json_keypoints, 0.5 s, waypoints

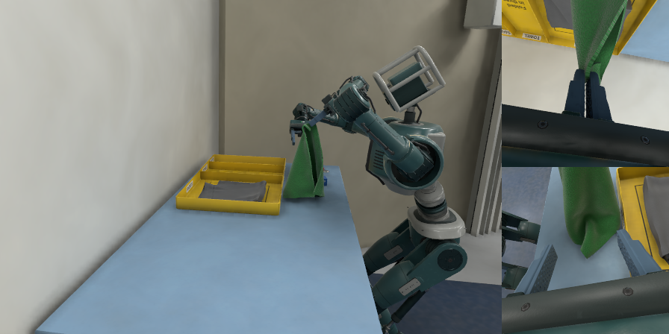R 413 -192 206, -12 83 -55, 99 16 3, 75. L 380 22 328, 74 -6 -67, 8 100 0, 4. Base. Camera 389 1539 555, 14 -95 -26, -99 -15 2
{"right": {"points": [426.5, -291.2, 272.5, 365.7, -199.5, 205.0, 459.5, -184.8, 207.4]}, "left": {"points": [291.9, 29.2, 408.4, 381.2, 33.7, 327.5, 379.2, 9.4, 327.5]}, "base": [0.0, 0.0, 0.000]}

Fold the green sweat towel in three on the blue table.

{"right": {"points": [400.1, -318.3, 253.4, 345.5, -210.0, 207.1, 444.4, -204.8, 208.7]}, "left": {"points": [289.4, 28.9, 460.2, 385.0, 27.4, 386.7, 381.7, 3.9, 386.7]}, "base": [-0.1, 0.1, 0.000]}
